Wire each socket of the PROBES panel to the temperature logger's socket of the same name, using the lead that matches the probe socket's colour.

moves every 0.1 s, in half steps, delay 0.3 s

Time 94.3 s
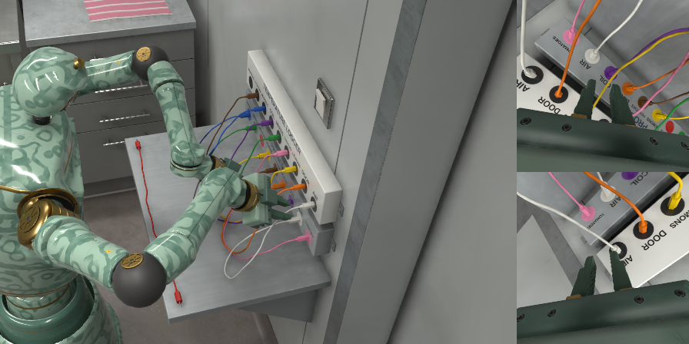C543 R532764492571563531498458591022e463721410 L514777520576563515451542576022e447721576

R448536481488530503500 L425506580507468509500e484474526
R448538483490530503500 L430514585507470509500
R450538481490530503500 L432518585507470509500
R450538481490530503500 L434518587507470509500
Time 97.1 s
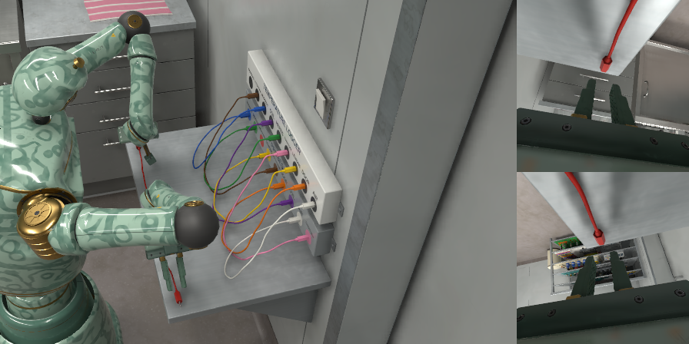C543 R470809468523570432595500532022e484731451 L426808607479569569404500471022e429727626

R500516498 L500518500
R500526498500502500500 L500528500500500498500
R500530500 L502532500
R500530500 L500530500
R500524500 L500526500
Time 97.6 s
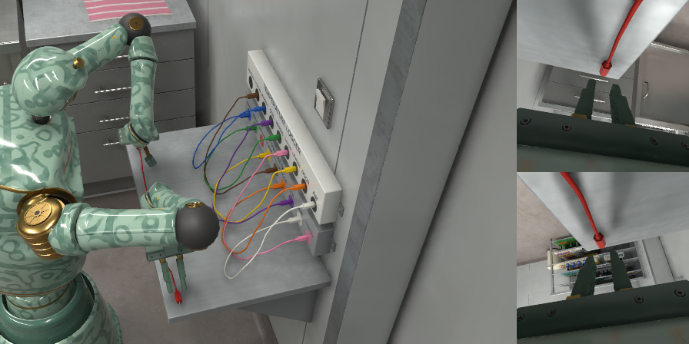C543 R470811467523570432595500532022e485732451 L426810607479569569404500471022e429728626

R500516500 L500518500
hold
R498502500
R498500500500500500478 L498504500498500500478
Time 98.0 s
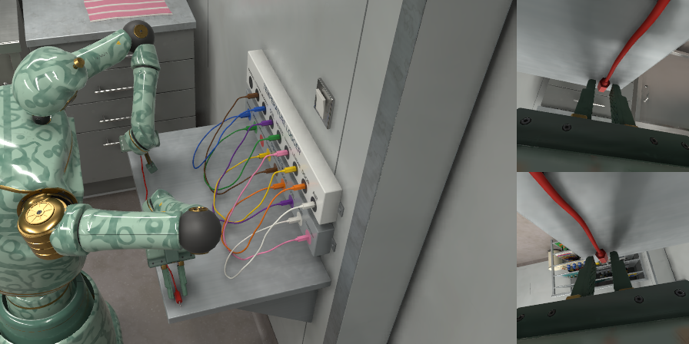C543 R470817467522570432595500531022e486736452 L426816607480569569404500471022e431733626

hold
hold
hold
R500496500 L502500502
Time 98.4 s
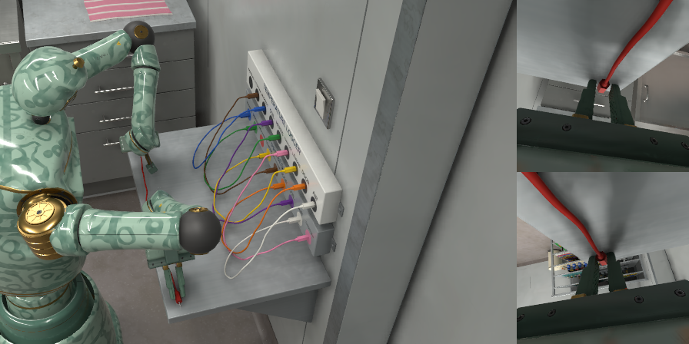C543 R470817467523569432595500531014e486737453 L426816607479569569404500471014e432733625

R502480504500498500500e498490498 L506490501500502498500
R505458512500492498500e496470500 L510476501500506498500
R511432527502482496500e489444515 L522462502500514498500
R514416545501474494500e486428525 L537458504502522496500
R518414563503470494500e480424538 L547458505501528494500
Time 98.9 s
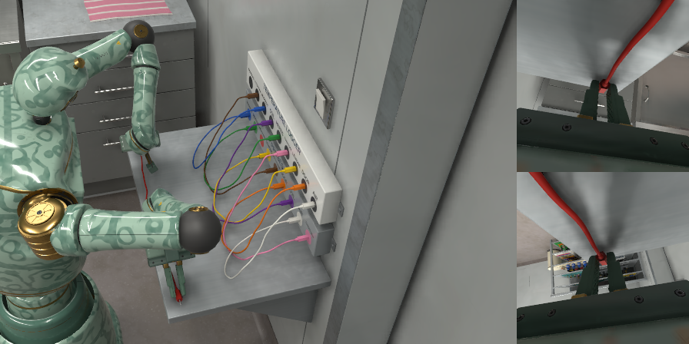C543 R471815468523570432595500533013e486736452 L427815607480570569404500472013e431733626

R521420572503468494500e476428541 L549458507501530494500
R518430581503466494500 L551456507502530496500
R517442589503466494500 L551458507502530496500
R515454597505466493500 L551458507501530494500
